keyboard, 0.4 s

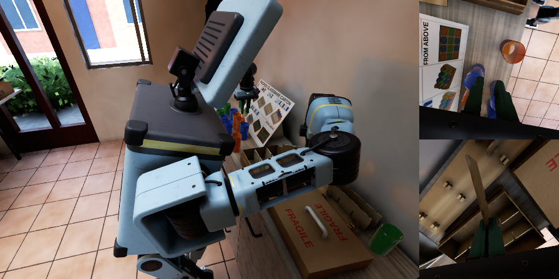R 373 503 643, 0 100 1, -30 1 -95, 2. L 170 472 965, 0 100 0, -98 0 -19, 18. Base. Camera 689, -2 56 83, 100 3 0

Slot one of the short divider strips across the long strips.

R> a24 r2 w42 q16 x2
